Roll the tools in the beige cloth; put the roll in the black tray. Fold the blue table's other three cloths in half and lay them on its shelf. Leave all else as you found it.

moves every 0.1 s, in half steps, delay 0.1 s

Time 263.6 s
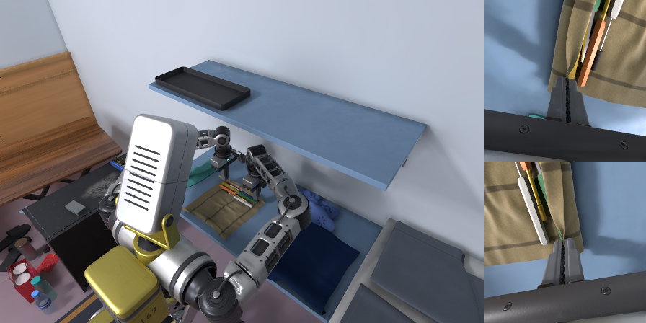C539 R507711456500600501565499576002e531654387 L474711485499600500435500424002e404667479

R487502485 L487500485
R489500488e503490495 L488502487e487494498
R491500490 L491502490
R492500491 L493498493
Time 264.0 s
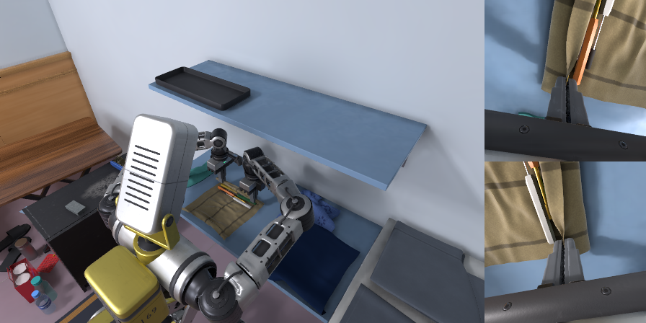C539 R504711453500600501565499576002e532653386 L471711481499600500435499424002e400667479

R495500494 L496500496
L497500497
hold
hold
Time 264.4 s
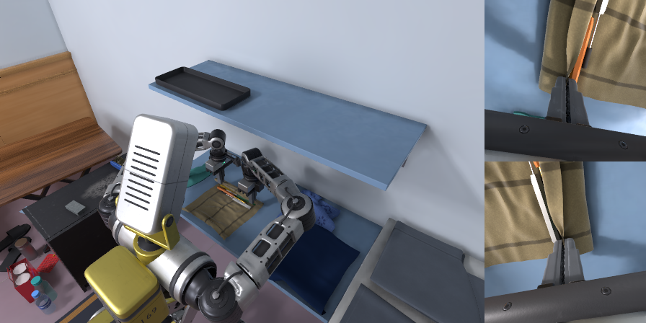C539 R503711451500600501565500576002e532652385 L470711480499600500435499424002e399666479

hold
R497502497 L497500497
R493502493 L495500494
R491500487 L489500488
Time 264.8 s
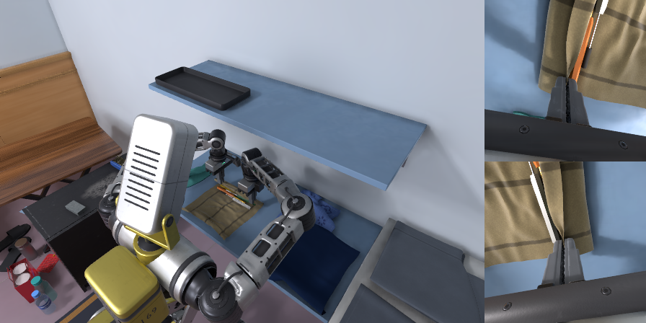C539 R502711451500600501565500576002e532652385 L470711480499600500435499424002e399666479

R488500484 L487502482499500499500
R484500482497502500500 L486502481
R483500481 L483500481
R481500479500500500500 L481500479
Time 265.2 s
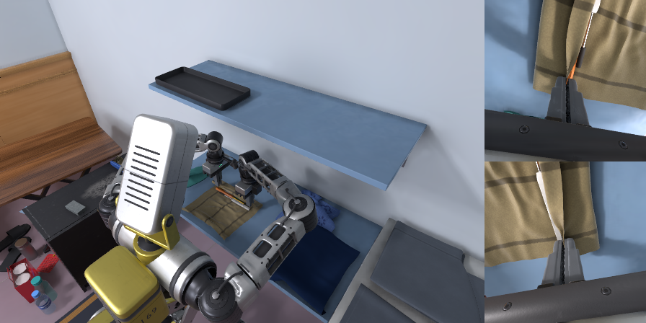C539 R500711448500600500565500576002e533652384 L467711477500600500435500424002e396667479

R481500479 L483502478500500500500
R483502481 L483502481
R483504481 L483502481
R483504481 L481504479
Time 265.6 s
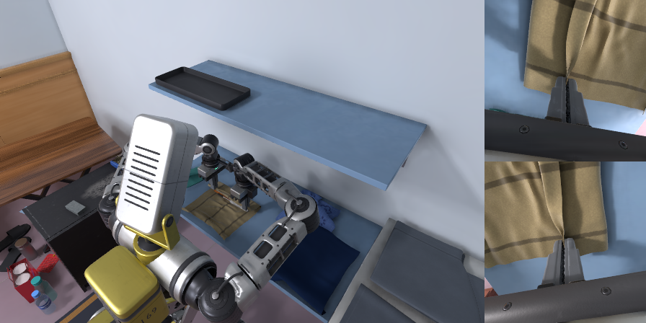C539 R496711443500600500565500576002e535651383 L463711472500600500435500424002e392667479

R481502479 L481504479
R483502481 L483504481
R484504482 L484504482
R488504487 L488504487
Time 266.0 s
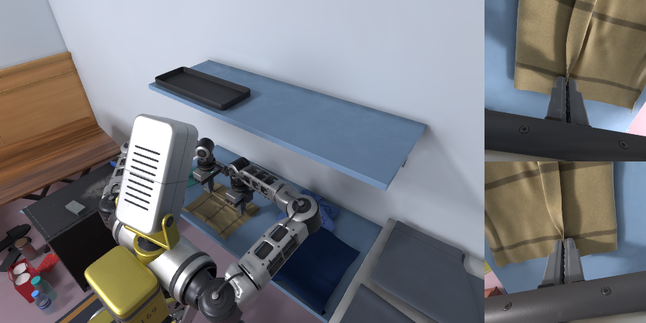C539 R492712439500600500565500576002e535650381 L459712467500600500435500424002e389668478

R492502491 L492502491
hold
hold
hold
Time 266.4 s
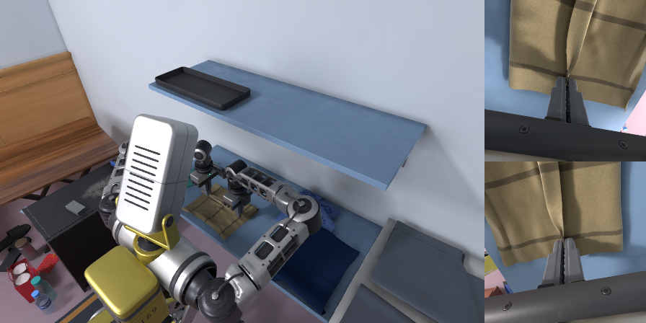C539 R490713436500600500565500576002e536650381 L457713465500600500435500424002e387668478

hold
hold
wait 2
L499500499
R497502497 L499502496
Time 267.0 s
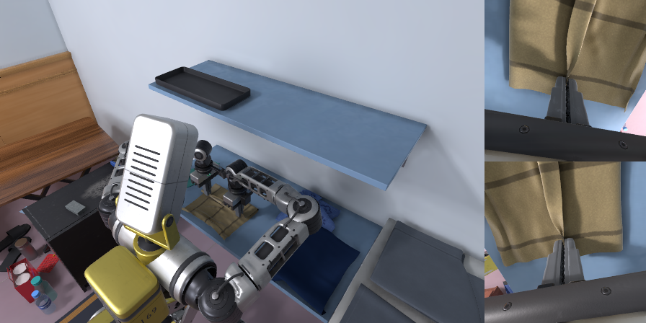C539 R490713437500600500565500576002e536650381 L457713465500600500435500424002e387668478

R495504494 L495504494501500499500
R495506494 L493506493
R496506493 L495506494
R496508493 L496508496
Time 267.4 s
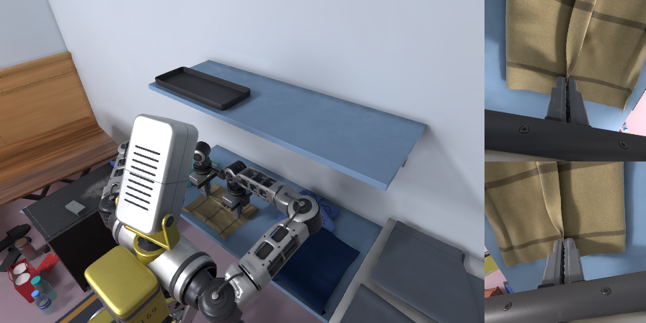C539 R489713436500600500565500576002e536650381 L456713464501600500435501424002e386669478

R496510496 L496510496
R499510499 L497510497
R499510499 L499510499
R501510501 L501510501
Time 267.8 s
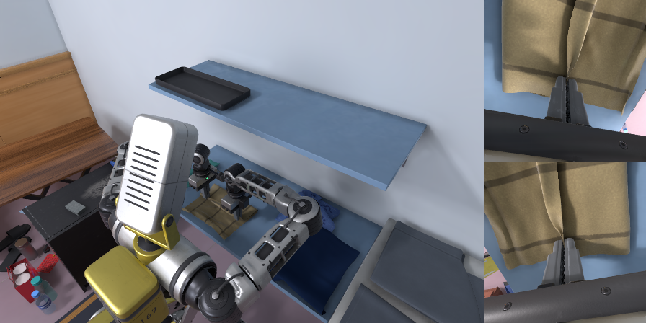C539 R489715435500600500565500576002e536651381 L456715463501600500435501424002e385669478

R504508504 L504508504
R507504507 L507506507
R507502507 L508504509
R507502507 L508500509
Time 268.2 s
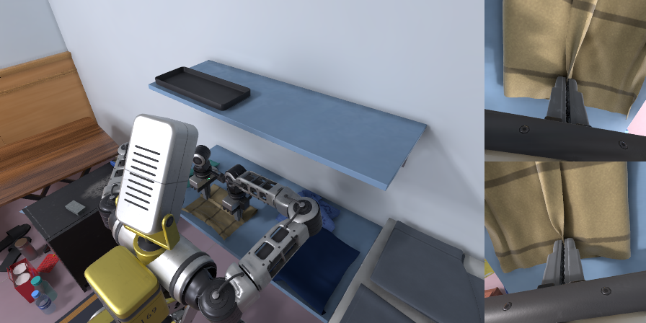C539 R489717435500600500565500576002e536652381 L456717464500600500435500424002e386670478

R508502509 L507500507
R508500509 L508500509
R508500509 L508500509
R508502509 L507500507
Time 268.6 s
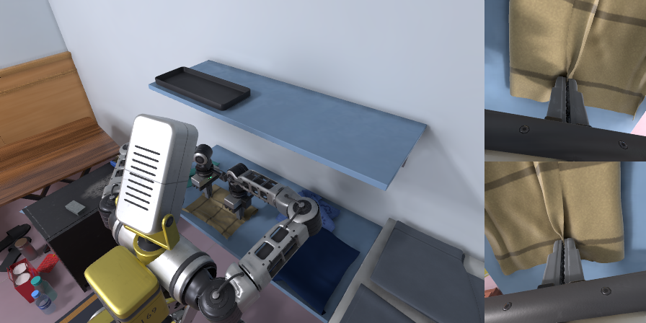C539 R491717437500600500565500576002e536653382 L458717466500600500435500424002e387670478

R507502507 L508500509e504492502
R507500507 L508500509
R507500507 L507500507
R505502506 L505500506
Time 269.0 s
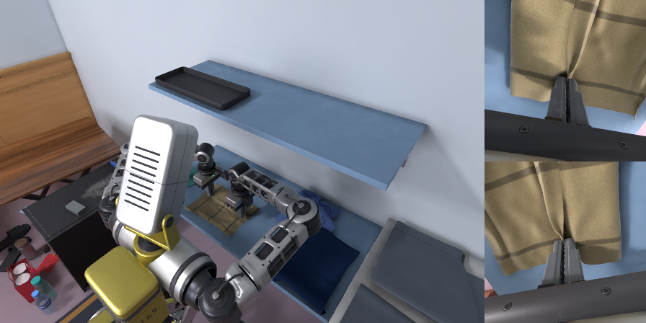C539 R492717439500600500565500576002e536653382 L460717468500600500435500424002e389669478

R503502503
hold
hold
hold
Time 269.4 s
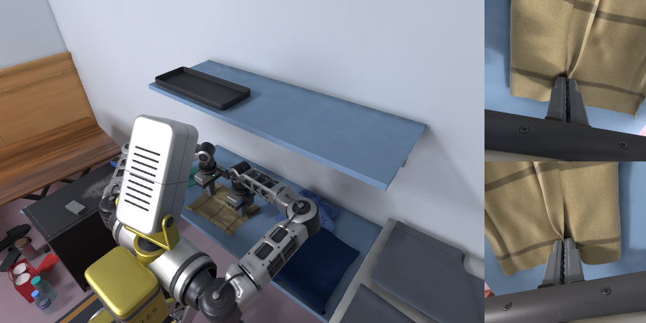C539 R493717440500600500565500576002e536653382 L460717469500600500435501424002e389669478

hold
hold
R503500503 L503500503
R505500506 L505500506
R509502510 L506500510
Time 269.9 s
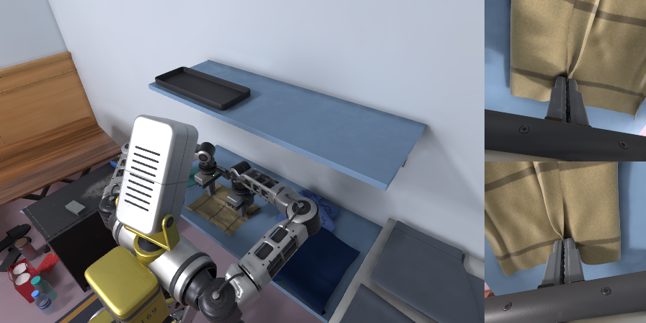C539 R493717440500600500565500576002e535653382 L461717469500600500435501424002e389669479

R512502513 L510500515
R515500516 L515502516
R516500518 L516502518
R516502518 L516500518
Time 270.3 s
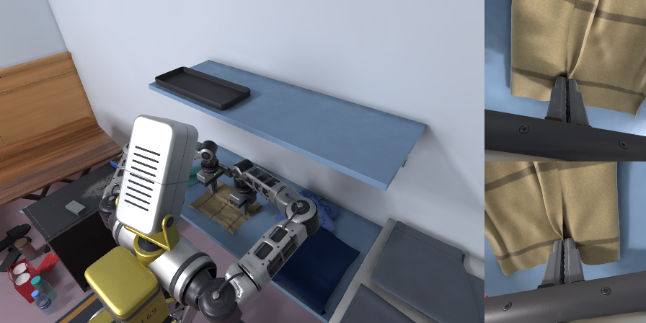C539 R496717443500600500565500576002e535654383 L463717472500600500435500424002e391669479

R514502519 L514500519
R513502518 L513500518
R513502515 L512502513
R511500512 L509500510
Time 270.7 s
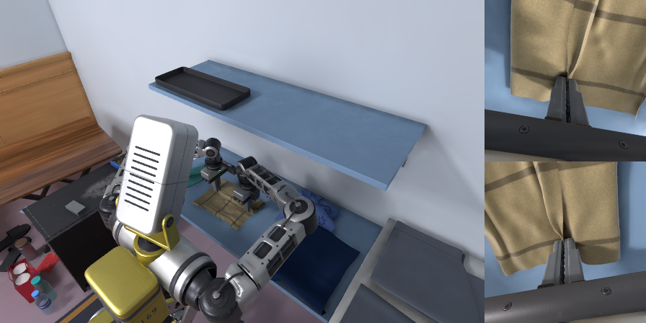C539 R499717447500600500565500576002e534655384 L466717476500600500435500424002e394669479

R507502507 L507500507
R503502503
hold
hold
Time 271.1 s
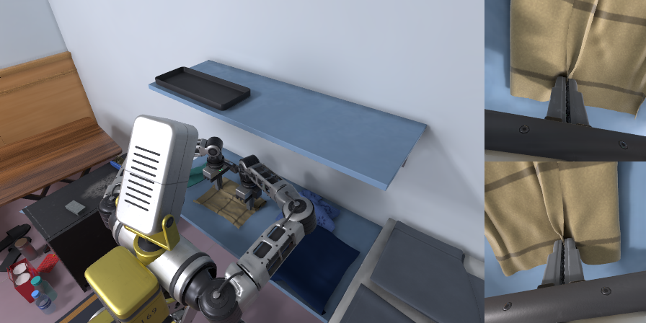C539 R500717449500600500565500576002e533655385 L468717477500600500435500424002e396670479

L500500500499500501500
hold
hold
hold
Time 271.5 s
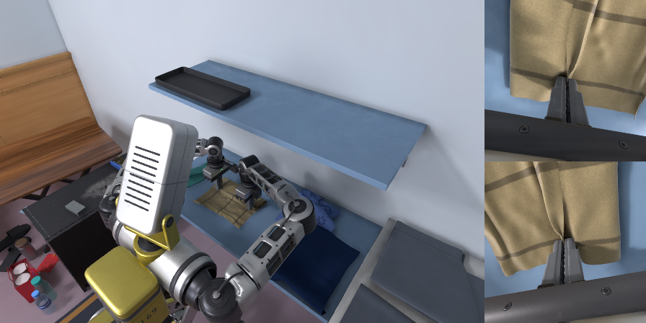C539 R500717449500600500565500576002e533655385 L468717477500600500435500424002e396670479

hold
hold
hold
hold
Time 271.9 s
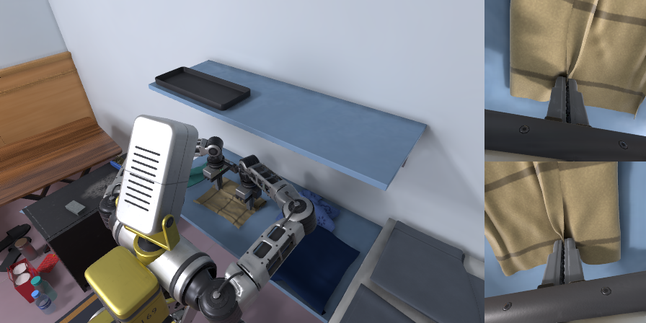C539 R500717449500600500565500576002e533655385 L468717477500600500435500424002e396670479

hold
hold
hold
hold
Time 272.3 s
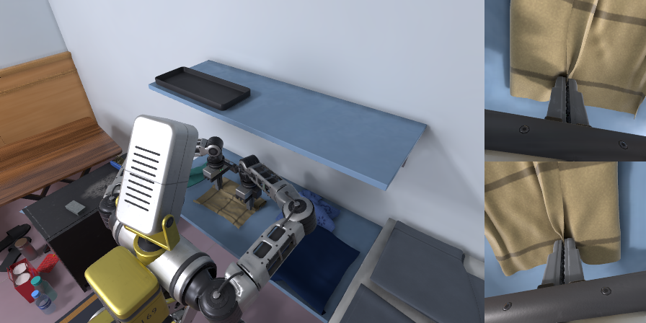C539 R500717449500600500565500576002e533655385 L468717477500600500435500424002e396670479

hold
hold
hold
hold
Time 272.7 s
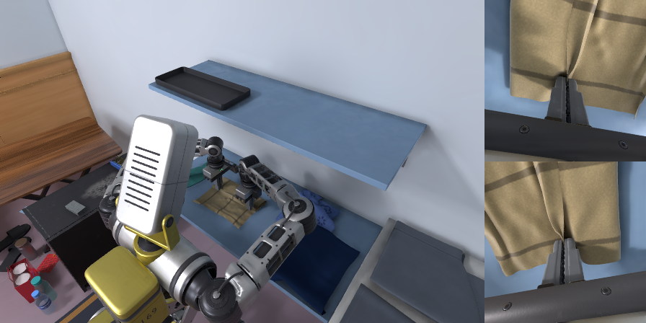C539 R500717449500600500565500576002e533655385 L468717477500600500435500424002e396670479

hold
hold
hold
hold
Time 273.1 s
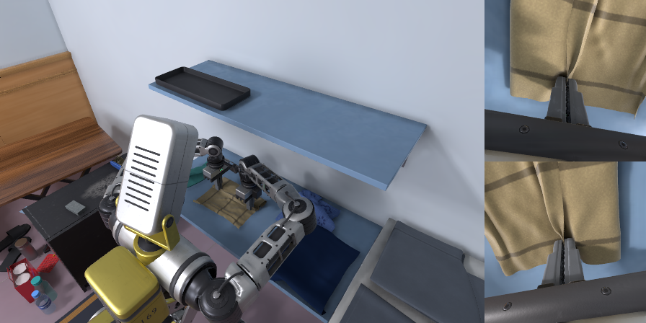C539 R500717449500600500565500576002e533655385 L468717477500600500435500424002e396670479

hold
hold
hold
hold
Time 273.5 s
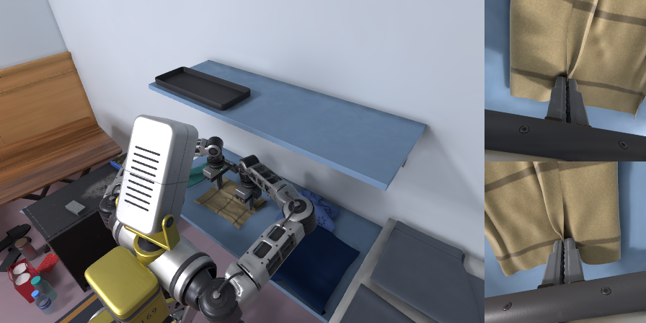C539 R500717449500600500565500576002e533655385 L468717477500600500435500424002e396670479

hold
R497502497500500500511 L497502497500500500511
R495500494e502490496 L495500494
R495492494 L495492494
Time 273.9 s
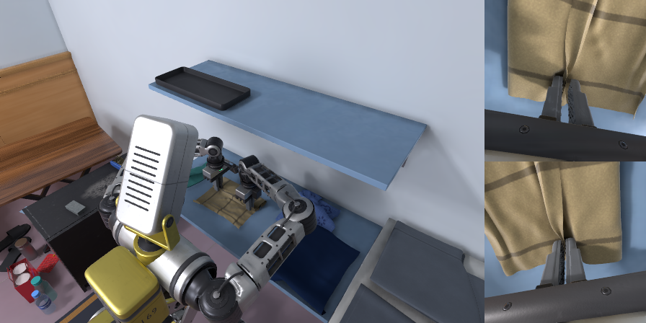C539 R500717448500600500565500576013e534655385 L467717477500600500435500424013e396670479

R496480496 L496482496
R499478499 L497478497
R499478499 L499480499
L500488500
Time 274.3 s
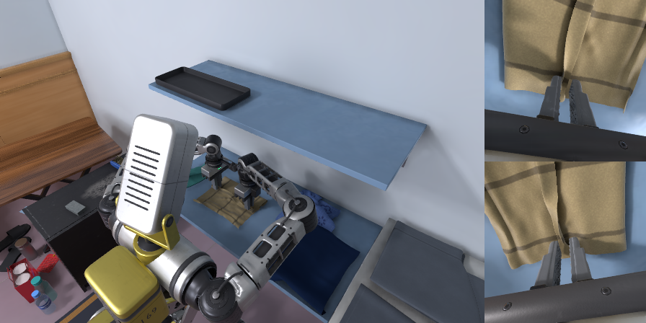C539 R499713447500600500565500576013e534653384 L466713476500600500435500424013e395668479

R500496500
hold
hold
hold
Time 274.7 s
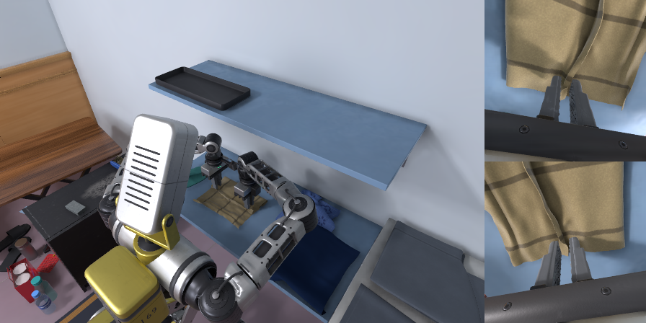C539 R499712447500600500565500576013e533652384 L466712476500600500435500424013e395668479

hold
R506488510500500500496 L509486508501500501496
R511476522500500500494 L520476514501500501494
R517478531 L527478522
R520486535500500500495 L529486527500500500495
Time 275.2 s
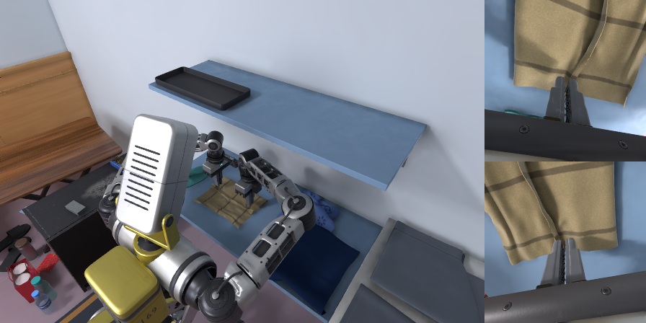C539 R501710450500600500565500576004e532651385 L469710477499600500435500424004e398666479

R524498540 L533496532
R527506540 L535506533
R522510531 L527512527
R513512521501500499500 L517514519
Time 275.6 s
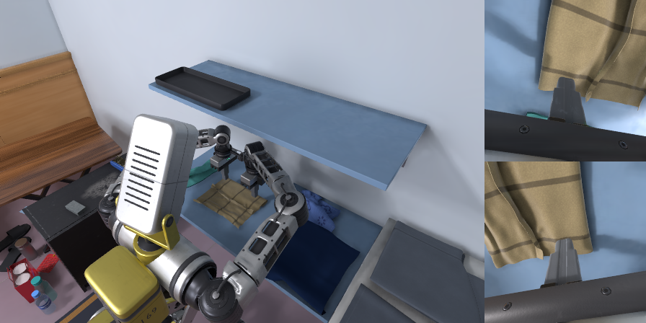C539 R506709458500600500565501576000e528653389 L476708484499600500435499424000e405666478

R506514510 L509514510
R504516504 L504514504
L501508501
hold
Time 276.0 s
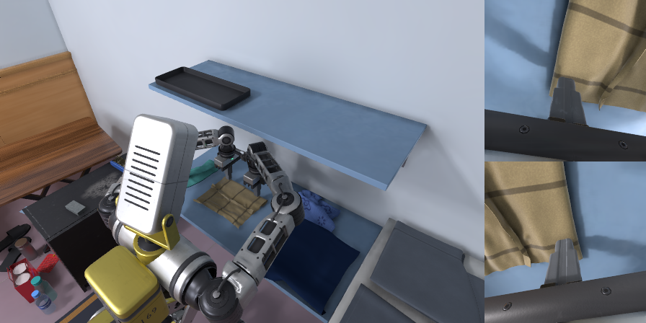C539 R508712461500600500565500576000e526655391 L478712487499600500435499424000e408667478

hold
R494490490500500500510 L491492492499500499510
R484482479500500500508 L481482482500500497508
R476482470 L472480471e466488504
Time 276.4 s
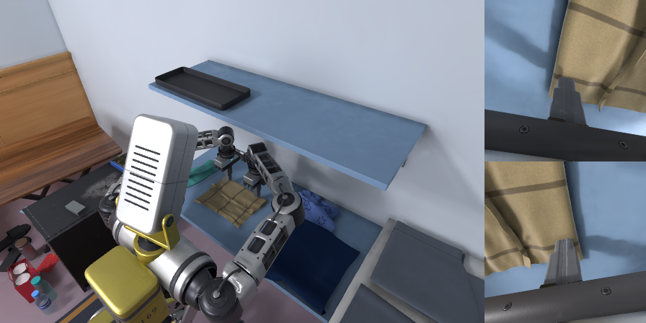C539 R507711460500600500565500576010e527654391 L477711486499600500435499424000e407667478

R470488463500500500503 L465488464500500500503e464490502
R463494452 L456496453e459496502
R458498446499500501504 L450498446499500501504
R455496443 L447496443
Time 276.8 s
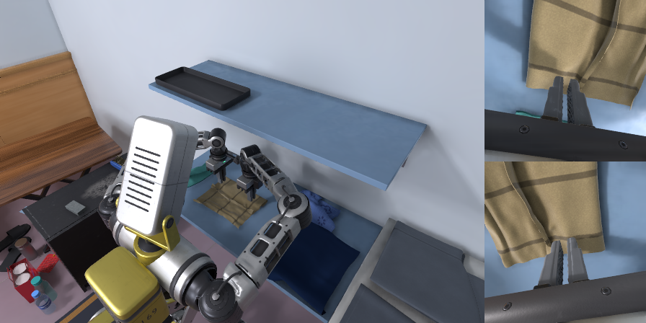C539 R501709452500600500565500576008e531652386 L470709478500600500435500424008e398666479

R454502442499500501503 L445502444499500501503
R459502448 L451502450
R465504454 L459504456
R470514460 L464514462
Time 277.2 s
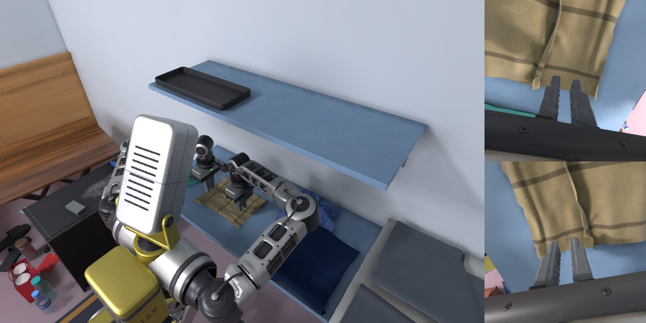C539 R491708439500600500565500576015e534649382 L458708466500600500435501424015e388666478

R471522464500500500503e502496496 L467524465500500500503
R478524472 L475524474
R486518481 L484518482
R492510491 L492510491
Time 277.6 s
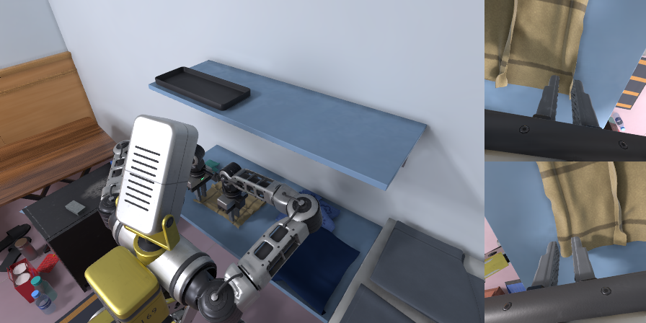C539 R485712432500600501565499576018e535648381 L451713459501600501435501424018e382668477

R497504497
hold
hold
R501504501500500500503 L500504500
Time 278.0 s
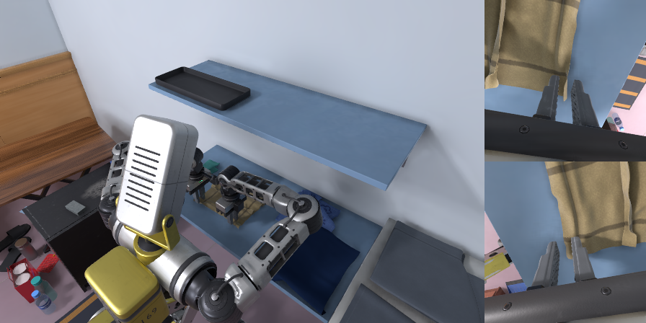C539 R484714430500600500565500576018e535649381 L450714458500600500435501424018e381669477

R503510503500500500504 L500510500
R503514503 L500514500499500501500
R504516502 L500516500
R504514502 L500514500
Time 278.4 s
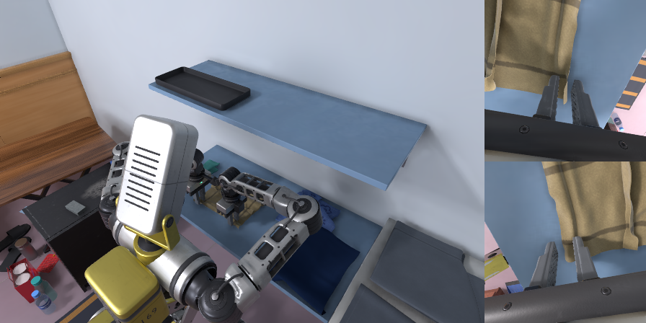C539 R484716431500600500565500576022e536650381 L450716458500600500435500424018e381670477

R501510501499498501500 L500510500
R501506501499498501503 L500506500
R500502500500500500503
hold
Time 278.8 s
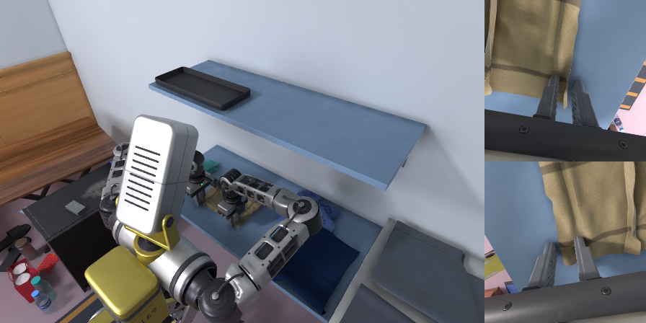C539 R485718431500600500565501576025e536651381 L450718458500600500435500424018e381671477

hold
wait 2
R500500500500500500475 L500500500500500500482
hold
hold
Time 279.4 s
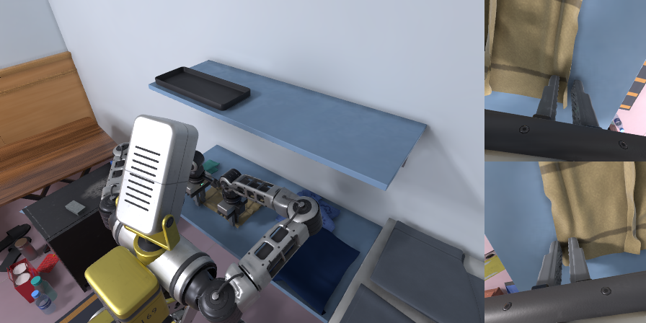C539 R485718431500600500565500576002e536651381 L450718457500600500435500424014e381671477

hold
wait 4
R501496501 L501496501
R501492501 L501490501
R501484501 L501482501
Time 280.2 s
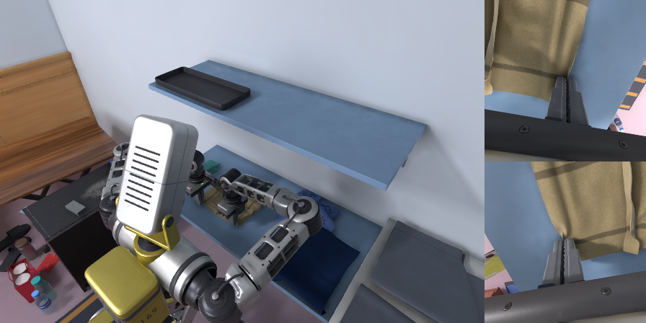C539 R485717431500600500565500576002e536651381 L450717458500600500435500424002e381670477

R503478503e499492499 L503476503e503484500
R503476503e497484497 L504474504
R504476502e497484497 L504474504
R504476504e497492500 L504476504
